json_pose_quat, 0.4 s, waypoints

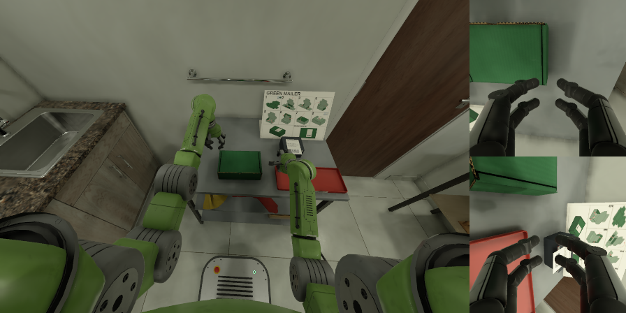R 600 -214 928, 73 1 -68, 68 1 73, 23, tips 18 -19 146, 18 19 146, -18 19 146, -18 -17 145. L 646 129 970, 11 -7 -99, -1 100 -7, 26, tips 19 21 147, 18 -21 147, -18 -21 146, -18 21 147. Base. Camera 108 4 1571, 61 3 -79, 5 -100 0
{"right": {"position": [0.600, -0.214, 0.928], "rotation": [0.280, 0.643, 0.652, 0.287], "gripper": 0.023, "thumb": [0.018, -0.019, 0.146], "index": [0.018, 0.019, 0.146], "middle": [-0.018, 0.019, 0.146], "ring": [-0.018, -0.017, 0.145]}, "left": {"position": [0.646, 0.129, 0.970], "rotation": [0.054, -0.005, 0.998, -0.037], "gripper": 0.026, "thumb": [0.019, 0.021, 0.147], "index": [0.018, -0.021, 0.147], "middle": [-0.018, -0.021, 0.146], "ring": [-0.018, 0.021, 0.147]}, "base": [0.000, 0.000, 0.000]}

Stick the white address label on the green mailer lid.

{"right": {"position": [0.637, -0.315, 0.880], "rotation": [0.404, 0.584, 0.579, 0.401], "gripper": 0.026, "thumb": [0.018, -0.021, 0.146], "index": [0.018, 0.021, 0.147], "middle": [-0.018, 0.021, 0.147], "ring": [-0.018, -0.021, 0.146]}, "left": {"position": [0.645, 0.128, 0.971], "rotation": [0.052, -0.005, 0.998, -0.034], "thumb": [0.019, 0.021, 0.146]}}
